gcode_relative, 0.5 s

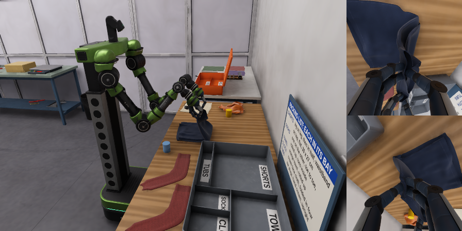R 608 -67 196, 28 14 -95, -89 41 -20, 0, tips 0 -8 145, 12 10 147, -12 6 146. L 608 53 196, 20 -27 -94, 98 0 20, 0, tips 0 11 144, 12 -7 145, -12 -4 146. Base. Camera 774 -1437 849, -22 88 -42, 97 22 -5

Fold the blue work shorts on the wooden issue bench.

T1 G91 G1 X-15.5 Y0.9 Z-16.3 A-1.5 B-2.7 C1.1 S0.0
T2 G91 G1 X-15.6 Y0.0 Z-16.4 A0.7 B-2.9 C0.2 S0.0
